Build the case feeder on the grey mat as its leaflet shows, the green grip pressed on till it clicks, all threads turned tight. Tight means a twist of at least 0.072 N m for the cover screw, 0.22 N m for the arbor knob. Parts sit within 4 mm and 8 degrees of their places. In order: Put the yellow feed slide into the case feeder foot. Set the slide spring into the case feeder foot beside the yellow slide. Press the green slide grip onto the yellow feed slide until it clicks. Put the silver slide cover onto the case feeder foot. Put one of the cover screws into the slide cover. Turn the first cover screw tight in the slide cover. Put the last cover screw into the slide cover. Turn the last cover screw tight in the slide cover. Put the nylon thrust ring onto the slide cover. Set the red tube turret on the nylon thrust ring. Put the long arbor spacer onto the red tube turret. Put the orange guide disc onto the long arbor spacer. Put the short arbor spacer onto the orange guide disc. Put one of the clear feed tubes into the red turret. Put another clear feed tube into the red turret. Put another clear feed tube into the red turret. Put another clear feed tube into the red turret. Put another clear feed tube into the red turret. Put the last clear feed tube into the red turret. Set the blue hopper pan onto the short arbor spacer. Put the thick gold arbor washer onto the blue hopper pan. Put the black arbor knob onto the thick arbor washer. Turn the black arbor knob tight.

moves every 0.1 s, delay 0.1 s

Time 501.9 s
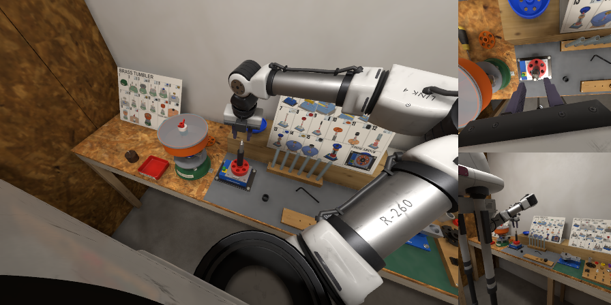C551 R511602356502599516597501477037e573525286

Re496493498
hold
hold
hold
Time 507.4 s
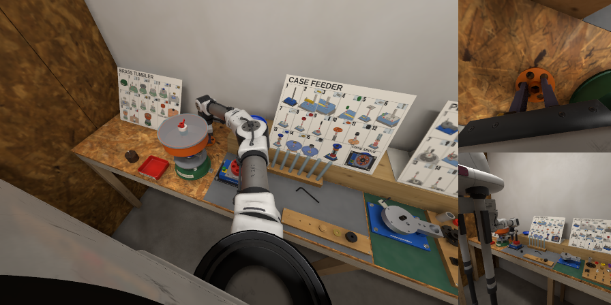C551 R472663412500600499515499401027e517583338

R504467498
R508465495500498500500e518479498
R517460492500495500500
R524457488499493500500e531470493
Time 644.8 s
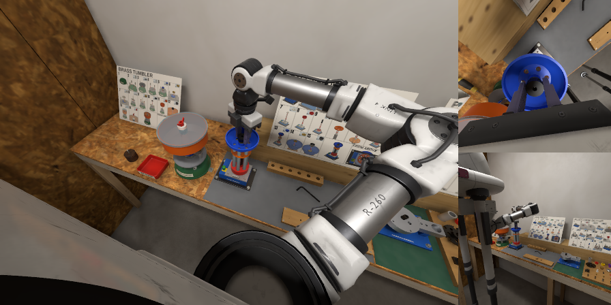C551 R512605357500600500552500414033e577544296

R499499499500558501500
R499499499501549501500
R501499499501537500500e498487495
R502499499500521500504
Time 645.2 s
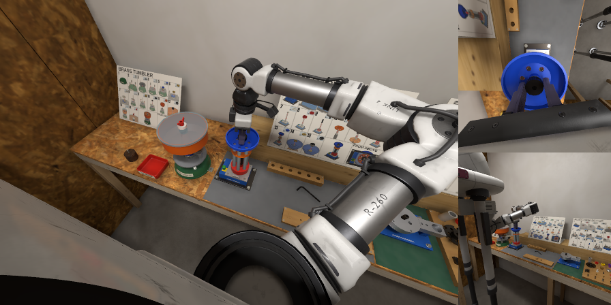C551 R511605357500600501476500403034e577541295

hold
R500500499500502500500
R500500499500501500504
hold
hold
R500500499500501500513
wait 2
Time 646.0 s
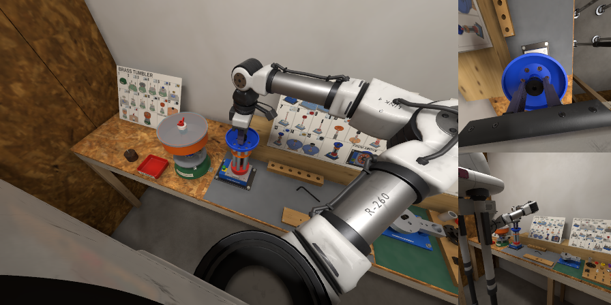C551 R511605357500600501469500405033e576541295

hold
hold
hold
hold
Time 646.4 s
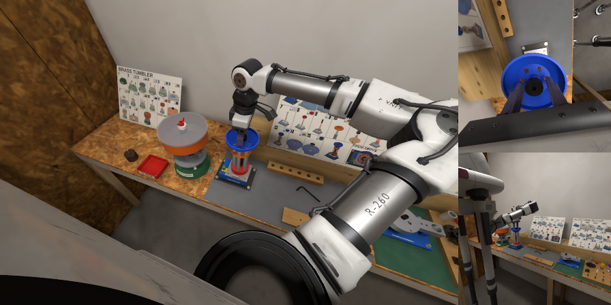C551 R511605357500600501469500405046e576540295

hold
R500487500500500500508
R500475499500500500522e500497498
R500467495
R500466488499500500540
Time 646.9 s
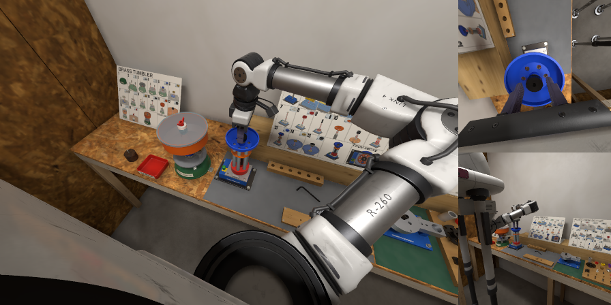C551 R511598357500600501468501405050e577539294

R499465477500500500531
R498466468500500500529
R498471469
R499478476
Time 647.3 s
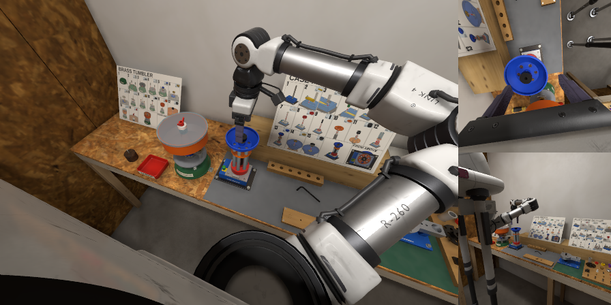C550 R511584347500600501468501405100e578533286

R499489487
hold
R500500500
hold
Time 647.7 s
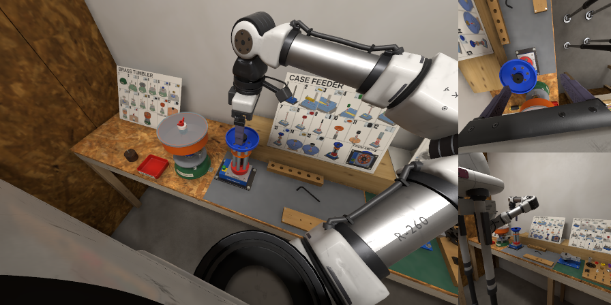C551 R511580342500600501468500405100e579532283

R500500500500498500494
R500502503500493500500
R500505506500487500500e500506507
R500507508500483500500e500509509
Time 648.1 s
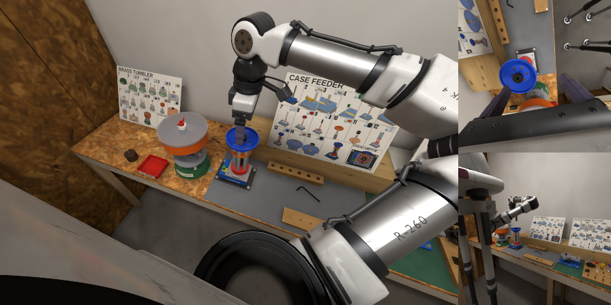C550 R511581343500600500475500403100e579534285

R501507509500482500494e500511510
R501507509500481500500e501512510
R501507508500481500494
R500507508500481500500
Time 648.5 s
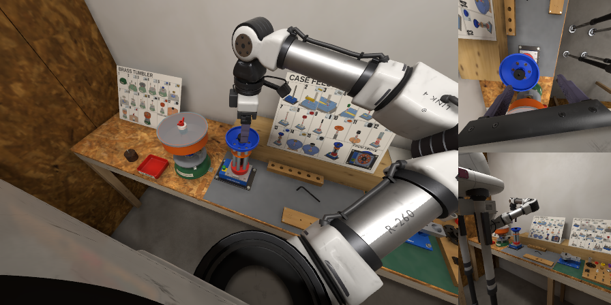C551 R511584346499600500501500400083e579538289

R500507508500481500494
R501507509500481499500
R501507509500482499494
R500507509500482500500
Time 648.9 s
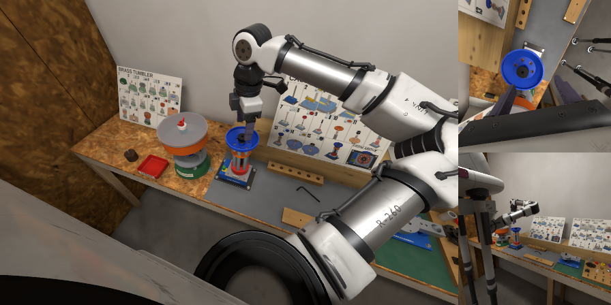C551 R511586350500600500528500404071e579543293

R500507508500481500494
R501507508500481500500
R500508508500481500494
R500508509500481500500
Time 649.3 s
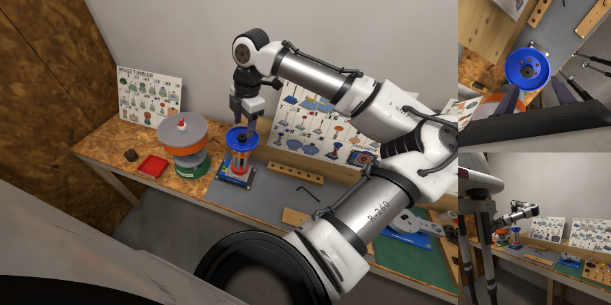C551 R511589353499600500550500413065e579547296

R500508508500482500494e498507506
R501514507500485500500
R501521505501489500495
R500525503500494500500
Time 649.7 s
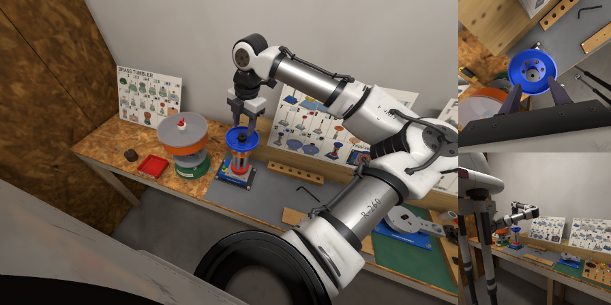C551 R511593356499600499570500429053e578551298

R500523501
R500520500
R500515500501500500500
R500509500
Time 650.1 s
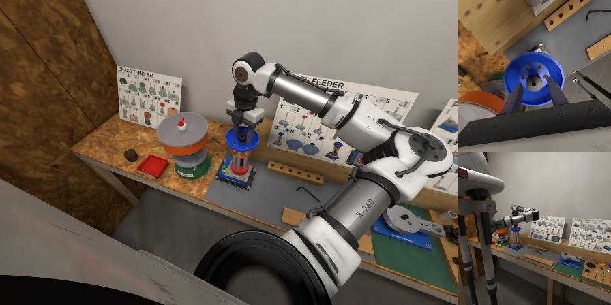C551 R511602357499600499574500433048e579557299

hold
hold
R500500500500500500494
hold
hold
